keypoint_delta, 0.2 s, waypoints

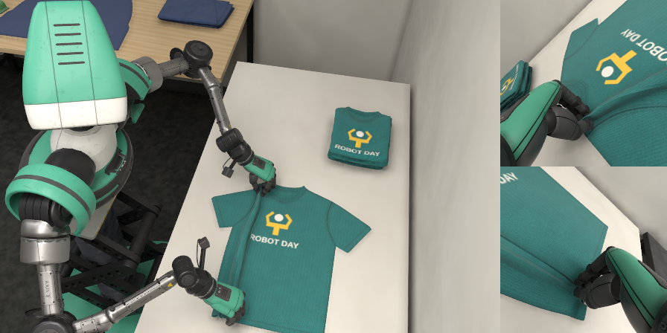R -49 1251 584, 0 100 1, 98 0 -21, 0, tips 15 34 125, 22 49 125, 3 50 125, -12 47 122, -28 49 109. L 38 1251 983, 0 100 0, -98 0 22, 0, tips 16 -36 125, 22 -51 126, 4 -51 126, -12 -47 122, -27 -49 109. Base. Camera 1268, 0 75 66, 100 0 0

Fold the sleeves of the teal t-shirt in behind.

R503496499505501499496501501t504535484i497482491m501492496r500500500l500501500 L503495500505501499496501501t504465483i496519491m501510495r500499500l500499500 B500500500
